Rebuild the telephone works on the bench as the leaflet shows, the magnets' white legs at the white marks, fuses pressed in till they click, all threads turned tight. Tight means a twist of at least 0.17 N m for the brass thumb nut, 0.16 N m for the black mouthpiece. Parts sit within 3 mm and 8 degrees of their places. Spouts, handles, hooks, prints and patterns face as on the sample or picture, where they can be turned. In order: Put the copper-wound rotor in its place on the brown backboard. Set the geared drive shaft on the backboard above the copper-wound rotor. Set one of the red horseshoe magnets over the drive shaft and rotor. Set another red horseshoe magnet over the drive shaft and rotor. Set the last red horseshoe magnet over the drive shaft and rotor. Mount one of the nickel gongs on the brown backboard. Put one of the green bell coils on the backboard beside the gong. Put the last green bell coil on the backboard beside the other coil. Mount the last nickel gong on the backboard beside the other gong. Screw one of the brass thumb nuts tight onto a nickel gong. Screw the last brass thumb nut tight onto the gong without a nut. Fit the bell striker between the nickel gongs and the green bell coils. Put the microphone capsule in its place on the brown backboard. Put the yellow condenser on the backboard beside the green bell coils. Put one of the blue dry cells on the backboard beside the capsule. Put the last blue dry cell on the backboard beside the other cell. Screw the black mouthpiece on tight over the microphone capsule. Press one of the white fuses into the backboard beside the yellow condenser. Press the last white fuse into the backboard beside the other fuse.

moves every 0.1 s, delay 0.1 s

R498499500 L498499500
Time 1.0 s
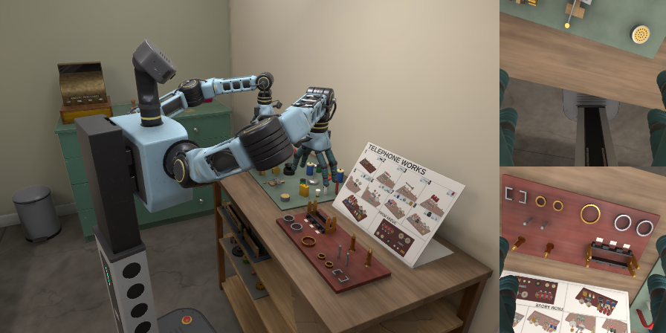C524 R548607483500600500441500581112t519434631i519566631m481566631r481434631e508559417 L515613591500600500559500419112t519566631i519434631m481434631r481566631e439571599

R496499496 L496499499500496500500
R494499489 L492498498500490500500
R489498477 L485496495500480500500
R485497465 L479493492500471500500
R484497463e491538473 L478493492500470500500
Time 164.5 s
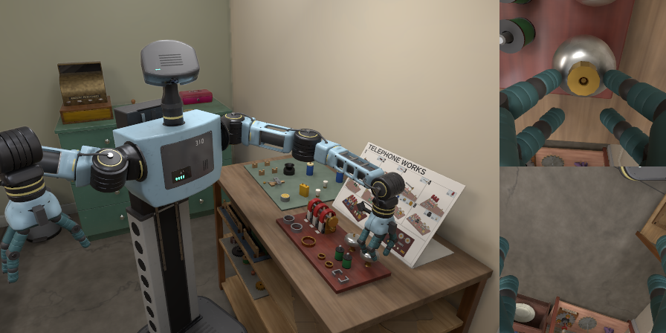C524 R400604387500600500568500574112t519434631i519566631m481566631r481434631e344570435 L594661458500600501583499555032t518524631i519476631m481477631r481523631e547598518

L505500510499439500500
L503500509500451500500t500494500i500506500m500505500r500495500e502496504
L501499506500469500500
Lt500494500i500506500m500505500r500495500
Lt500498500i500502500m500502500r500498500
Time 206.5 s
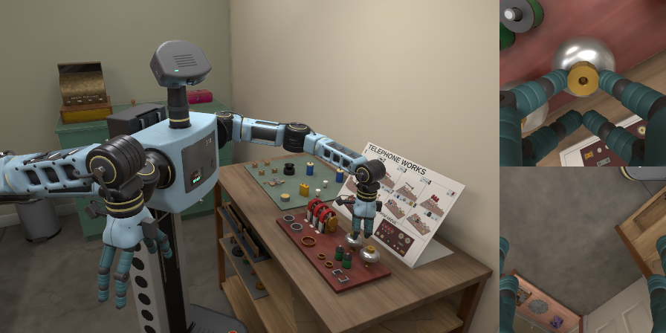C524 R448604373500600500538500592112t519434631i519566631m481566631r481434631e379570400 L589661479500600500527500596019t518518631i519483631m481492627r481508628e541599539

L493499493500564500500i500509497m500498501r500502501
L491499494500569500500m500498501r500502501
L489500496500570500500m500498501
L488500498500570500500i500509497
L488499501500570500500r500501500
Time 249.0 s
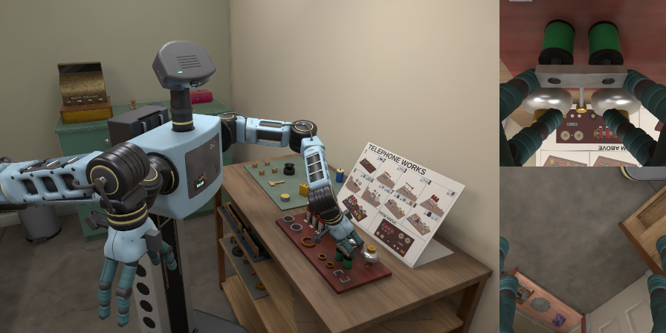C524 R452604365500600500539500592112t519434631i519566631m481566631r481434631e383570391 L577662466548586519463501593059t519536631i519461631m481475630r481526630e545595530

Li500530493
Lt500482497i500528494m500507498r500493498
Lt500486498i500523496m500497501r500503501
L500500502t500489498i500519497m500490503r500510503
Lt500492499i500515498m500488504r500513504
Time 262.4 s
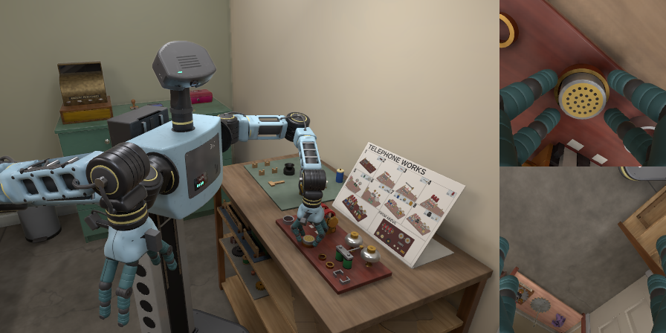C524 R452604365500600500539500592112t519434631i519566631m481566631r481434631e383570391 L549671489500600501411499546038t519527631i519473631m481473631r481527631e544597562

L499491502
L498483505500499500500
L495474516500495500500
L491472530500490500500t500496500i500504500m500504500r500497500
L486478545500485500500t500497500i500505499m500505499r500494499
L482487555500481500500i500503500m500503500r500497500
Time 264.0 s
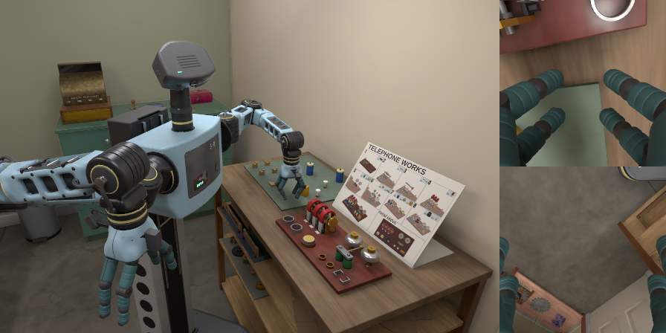C524 R452604365500600500539500592112t519434631i519566631m481566631r481434631e384570391 L539658545500600500403500478031t519524632i519477631m481477631r481523631e498594609

L528498559501478500500
L530498558501478500500e483502503
L529499555501479500500e491503501
L526502549501481500500e497503500
L519506536501486500500
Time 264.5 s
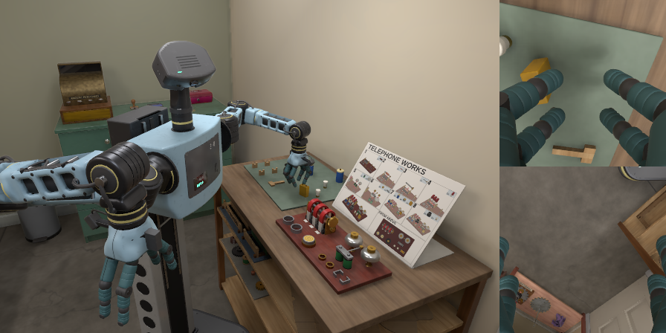C524 R452604365500600500539500592112t519434631i519566631m481566631r481434631e383570391 L550657571500600499415499447031t519524632i519477631m481477631r481523631e486596611

L512510523501491499500
L506509512
hold
hold
L500500500500500500500
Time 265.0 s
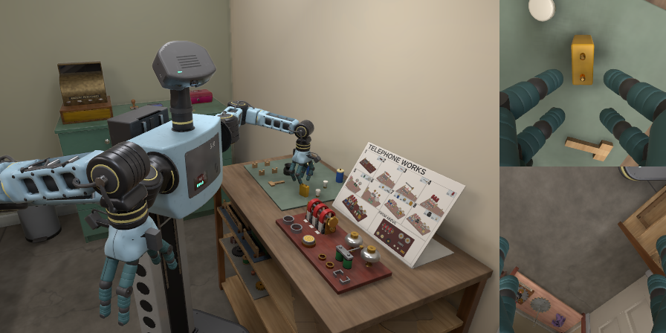C524 R452604365500600500539500592112t519434631i519566631m481566631r481434631e383570391 L555661581500600500424500436031t519524632i519477631m481477631r481523631e486596611

hold
hold
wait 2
L499499499
hold
hold
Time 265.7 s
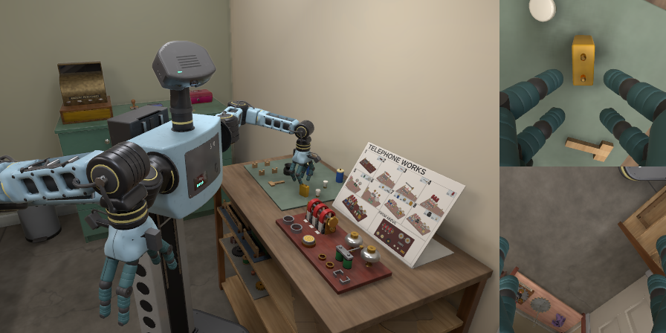C524 R452604365500600500539500592112t519434631i519566631m481566631r481434631e383570391 L555661581500600500424500436031t519524632i519477631m481477631r481523631e486596611

L500499500
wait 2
L500502500
L500505499
L500510499
L500515500
L500518500
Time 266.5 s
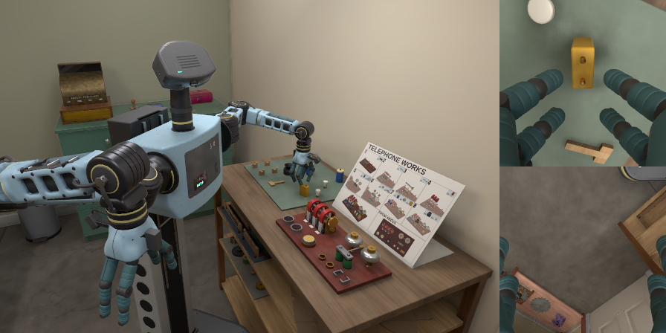C524 R452604365500600500539500592112t519434631i519566631m481566631r481434631e383570391 L556662581500600500424500436031t519524632i519477631m481477631r481523631e487595611

L499518501
L499512500
hold
hold
Lt500494500i500505500m500505500r500495500
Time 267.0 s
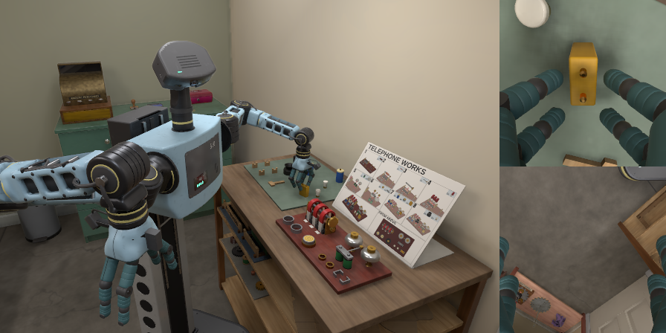C524 R452604365500600500539500592112t519434631i519566631m481566631r481434631e383570391 L556668581500600500424500436031t519524632i519477631m481477631r481523631e488595611

hold
Lt500494500i500506500m500505500r500495500
Lt500494500i500506500m500506500r500495500
Lt500497499i500503499m500503499r500497499
Lt500492497i500511496m500511496r500489496
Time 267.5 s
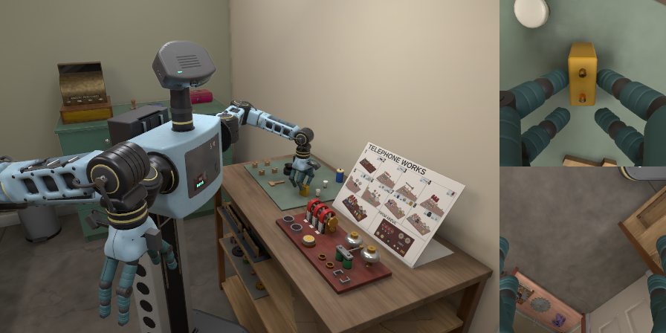C524 R452604365500600500539500592112t519434631i519566631m481566631r481434631e383570391 L556668581500600500424500436019t519517632i519482631m481482631r481518631e488595611

Lt500487494i500520491m500519492r500481492
Lt500485493i500523489m500521490r500479490
Lt500485493i500524489m500516492r500484492
Lt500486495i500523490m500511495r500489495
Lt500487495i500522490m500510495r500490495
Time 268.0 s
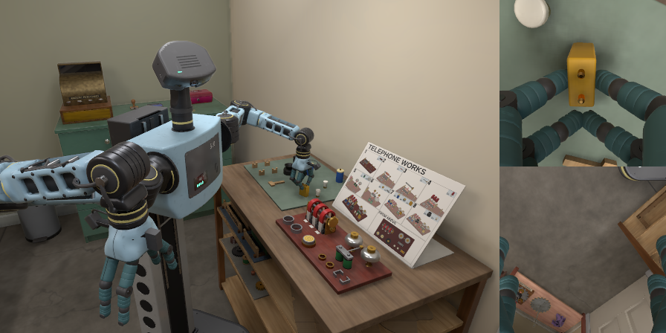C524 R452604365500600500539500592112t519434631i519566631m481566631r481434631e383570391 L556668581500600500424500436014t519514630i519484631m481494627r481506627e488595611

Li500521491r500491496
L500498500t500488495i500520491m500508496r500492496
L500490500t500488496i500519492
L499480498m500507497r500493497
L494470489500501500500t500489496e494502501
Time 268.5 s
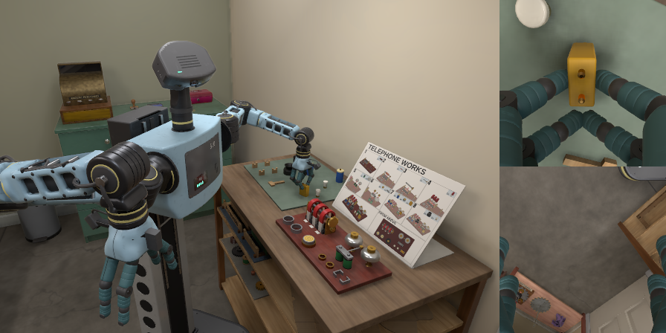C524 R452604365500600500539500592112t519434631i519566631m481566631r481434631e383570391 L556668581500600500424500436014t519515630i519484631m481494627r481506627e488595611

L489465477i500518493m500506497r500494497e496502501
L483472461500503500500t500490496i500517493e501504500
L478482449500503500500i500516494m500505498r500496498
L476493441500504500500t500491496i500515494m500504498
L474498438500504500500t500491497
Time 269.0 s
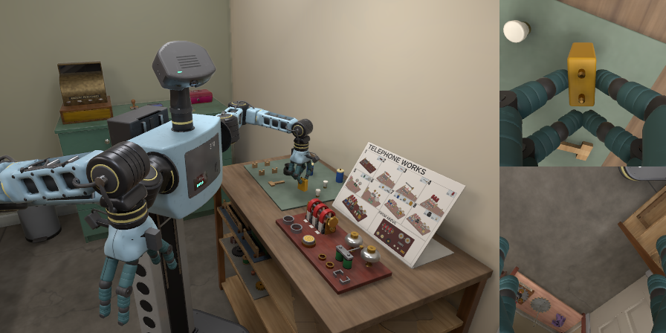C524 R452604365500600500539500592112t519434631i519566631m481566631r481434631e383570391 L551656569501600500422501438015t519515631i519484631m481494627r481506627e487596611

L474501437499505500500
L474502437499505500500i500516494
L476502436499504500500
L479502435499504500500
L484502433499504500500
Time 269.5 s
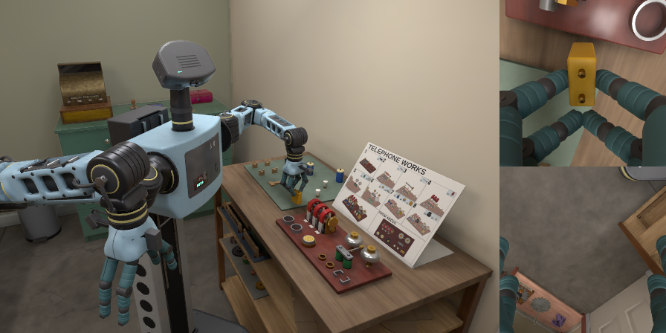C524 R452604365500600500539500592112t519434631i519566631m481566631r481434631e383570391 L541656541501600501418502443015t519515631i519484631m481494628r481506627e503594607

Re500500500 L489502432499505500500i500514495m500503499r500497499e565493452
L495502432499505500500
L501502432499505500500t500492497
L506502432499505499500i500514495m500503499r500497499
L511501433499505499500i500513495m500502499r500498499
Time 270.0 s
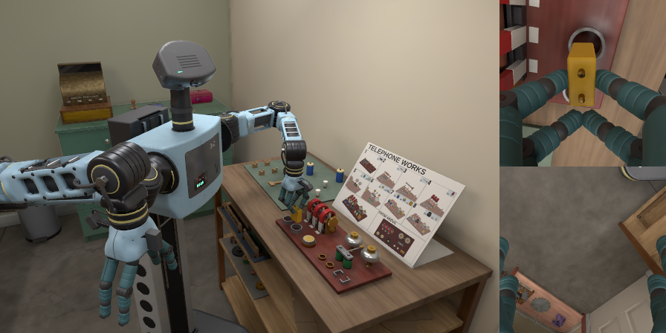C524 R453604365500600500539500592112t519434631i519566631m481566631r481434631e383570391 L539657512502600501414502449015t519515631i519484631m481493628r481507628e531591586

L516501434499504499500
L521501436499504499500
L526502437499504499500t500493498i500512496e515499438
L528501438499505499500r500499500
L530501439499505499500
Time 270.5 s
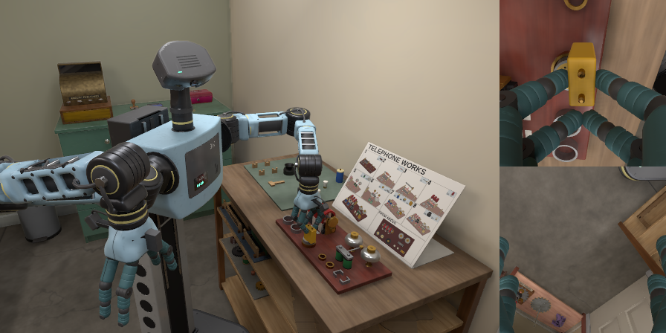C524 R452604365500600500539500592112t519434631i519566631m481566631r481434631e383570391 L547657483502600502411503455015t519515631i519484631m481493628r481507628e545591558

L530501440498504499500
L529503442498504499500t500494498i500511496m500501500
R499499502 L526506448499504498500m500499500r500500499
L519509461499503498500i500510496r500501500
L512512475t500495498m500499500
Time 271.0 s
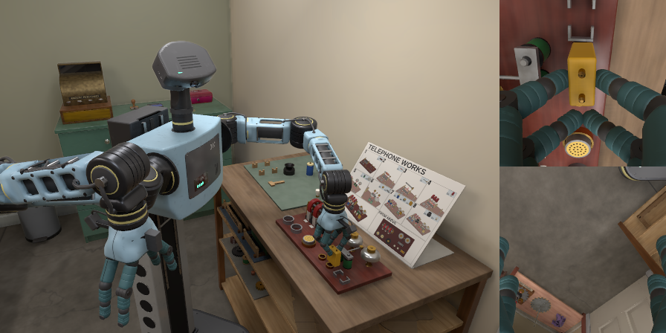C524 R452604365500600500539500592112t519434631i519566631m481566631r481434631e383570391 L561659457502600502408503460015t519515631i519484631m481493628r481507628e546593531

L506509488
L503505496t500494498i500511496m500501500r500499500
Lt500492497i500513495m500503499r500497499
Lt500491497i500514495m500505498r500495498
hold
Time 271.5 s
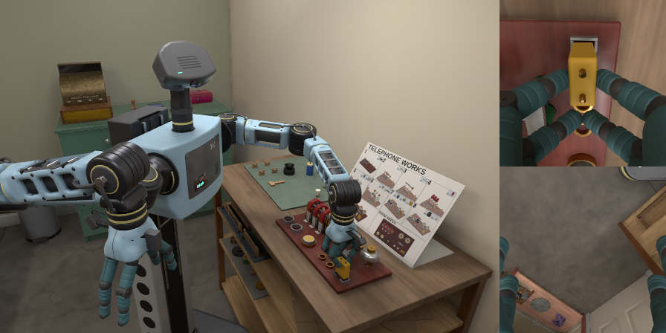C524 R452604365500600500539500592112t519434631i519566631m481566631r481434631e383570391 L565662451504600501408504462016t519515631i519484631m481493628r481508628e544595524

hold
Lm500503499r500497499
hold
L499499503t500492497i500513495m500502499r500498499
Li500512495m500501499
Lt500493498i500512496r500499500
hold
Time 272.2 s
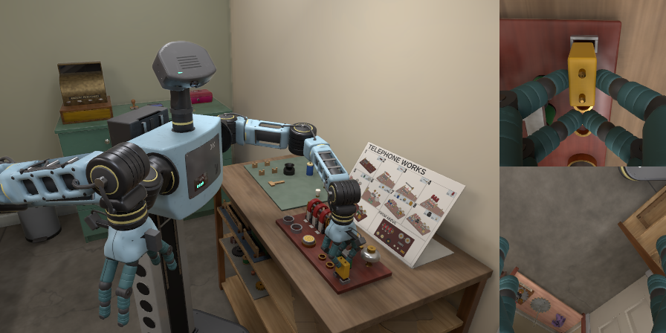C524 R452604365500600500539500592112t519434631i519566631m481566631r481434631e383570391 L565662451504600501408504462015t519515631i519484631m481493628r481507628e544595524

L500499501i500513495r500498499
hold
L499499500502501498500i500511496m500501500r500499500
L498500499506501496500t500493498
L497501497510500493500
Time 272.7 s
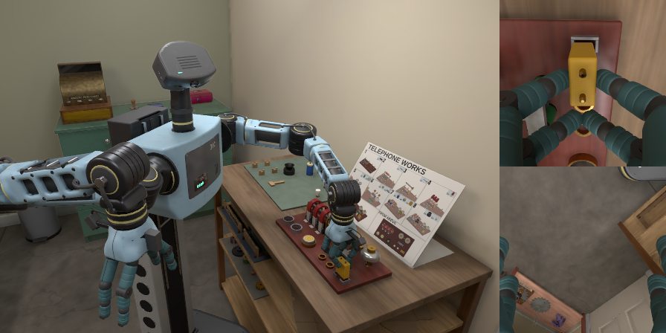C524 R452604365500600500539500592112t519434631i519566631m481566631r481434631e383570391 L565662451505600502408505462015t519515631i519484631m481493628r481507628e544595524

L495501496512499491500t500494498i500510496m500500501r500500499
L496500496510499492500i500509497m500499500r500501500
L498500497506500495500t500495498i500508497r500502500
L499501500500501497500m500498500
L499503504493502497500m500499500
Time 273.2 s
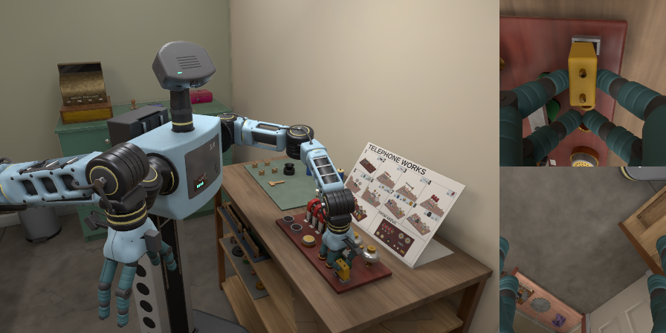C524 R452604365500600500539500592112t519434631i519566631m481566631r481434631e383570391 L564663449514598516409519463016t519516631i519484631m481492628r481508628e540594514

L497503506490502496500t500493498i500511497m500501500r500498500
L496501505t500491497i500514495m500505498r500495498
L497501503495500503500t500490496i500515494m500506497r500494497
L502501503495500510500t500491497i500514494m500505498r500496498
L506503504495500513500t500492497i500513495m500502499r500498499
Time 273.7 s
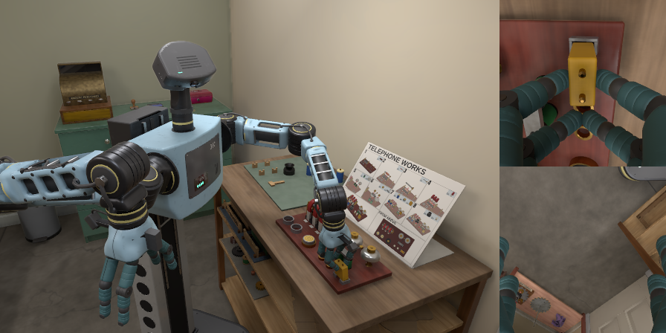C524 R452604365500600500539500592112t519434631i519566631m481566631r481434631e383570391 L563664450516599506409517463015t519515631i519484631m481493627r481506628e543594520

L507507505495500512500t500493498i500512496m500501500r500499500
L505508504496500509500
hold
Li500511496m500501500r500499500
Lt500494498m500501500r500500499
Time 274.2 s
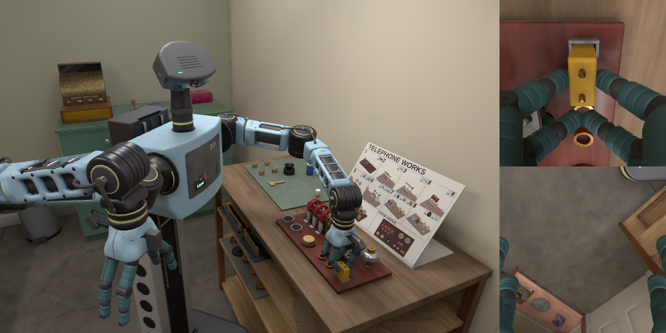C524 R452604365500600500539500592112t519434631i519566631m481566631r481434631e383570391 L565666451502600500407502463015t519515631i519484631m481493628r481507628e544597524

Li500510496m500499500r500501500
Lt500495498i500509496
Lt500497499i500505498
Lt500500501i500501500m500501500r500499500
Lt500502500i500498500m500498500r500502500
Lt500504500i500496500m500496500r500504500
Lt500506499i500494500m500491501r500509501
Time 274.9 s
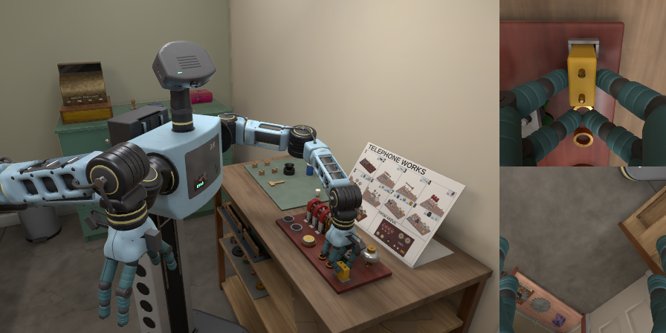C524 R452604365500600500539500592112t519434631i519566631m481566631r481434631e383570391 L565666451502600500407502463019t519517632i519482631m481492628r481508628e544597524

Lm500490502r500510502
Lt500502500i500498500m500491502r500509502
Lm500494502r500506502
Li500501500
Lm500498501r500502501
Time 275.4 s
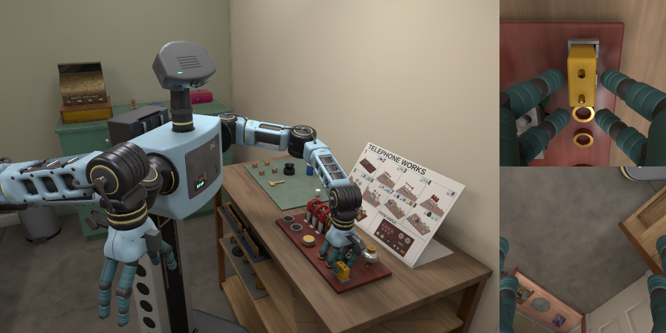C524 R452604365500600500539500592112t519434631i519566631m481566631r481434631e383570391 L565666451502600500407502463028t519521631i519478631m481480630r481519630e544597524

Lr500502501
hold
Lm500499500
hold
L500495501
L500486501
L500473503
L500460507
L501455518t500503500i500498500m500497500r500503500
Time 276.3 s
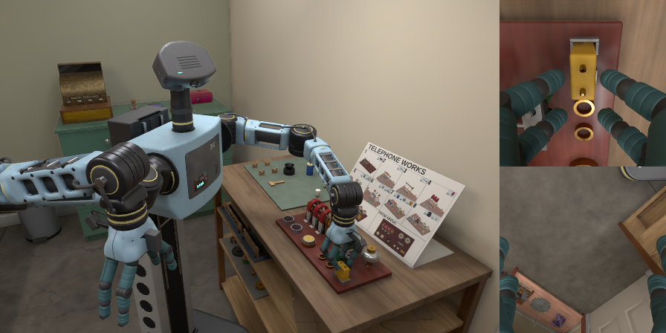C524 R452604365500600500539500592112t519434631i519566631m481566631r481434631e383570391 L565662451502600500407502463027t519521631i519478631m481479631r481521631e544596524

L502458533500499500500
L503468548500498501500
L504479559500497501500
L505490565i500499500
L505498567501498501500e497496561
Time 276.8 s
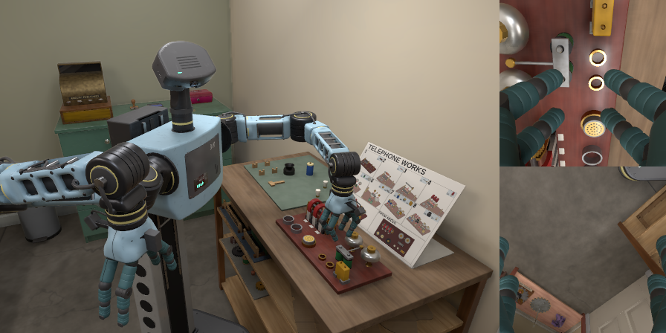C524 R452604365500600500539500592112t519434631i519566631m481566631r481434631e383570391 L566646465502600499408502461032t519524631i519477631m481476631r481524631e547588541

L505502568501497501500
L505503569501497501500
L505504570501497501500
L506504570
L505504570501497501500
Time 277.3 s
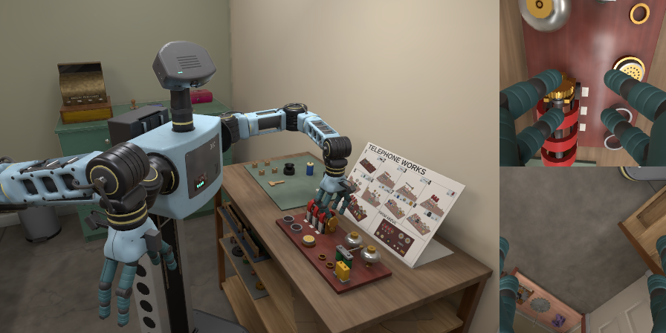C524 R452604365500600500539500592112t519434631i519566631m481566631r481434631e383570391 L567646495502600499410501457032t519524631i519476631m481476631r481524631e542588568

L505504569
L505505569501497501500
L505505569501497501500
L505505569501497500500
L505504569501497500500
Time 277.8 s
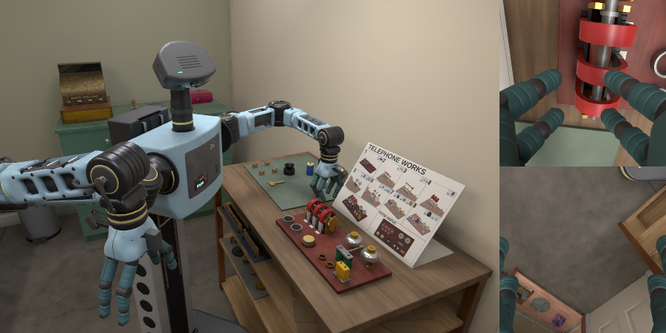C524 R452604365500600500539500592112t519434631i519566631m481566631r481434631e383570391 L569648525501600499411501454032t519524631i519476631m481476631r481524631e528590590

L505504569
L505504569501498501500
L505504569501497501500
L505504569
L504504569501497500500
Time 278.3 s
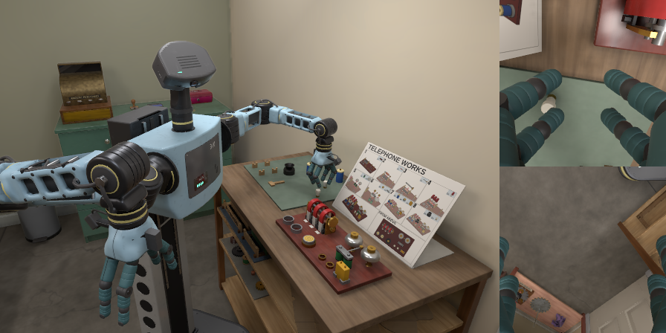C524 R452604365500600500539500592112t519434631i519566631m481566631r481434631e383570391 L571650555500600499413500450032t519524631i519476631m481476631r481524631e511593603

L505503568
Re500499500 L505503568501497500500e477505510
L505504568501497500500
L505504568500497500500
L505504568500497500500
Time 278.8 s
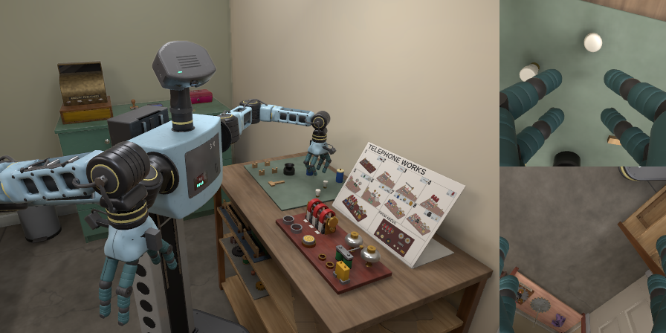C524 R452604365500600500539500592112t519434631i519566631m481566631r481434631e383570391 L572652585500600499415500447032t519524631i519476631m481476631r481524631e499594608

L505504568501497500500
L505504567
L505504565501498500500
L505506562501498500500
L504508552501498499500
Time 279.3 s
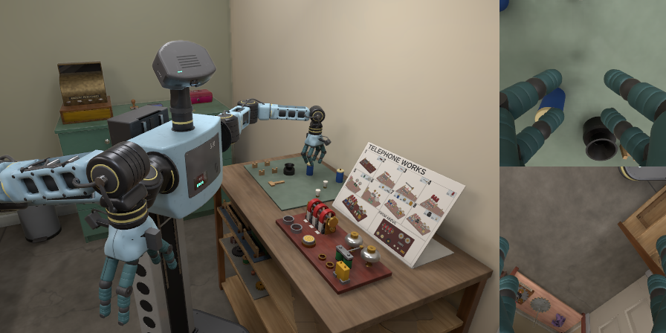C524 R452604365500600500539500592112t519434631i519566631m481566631r481434631e383570391 L573654615499600499417499444032t519524631i519476631m481476631r481524631e498594609

L503512536
L502511520502499499500
L501507508
hold
hold
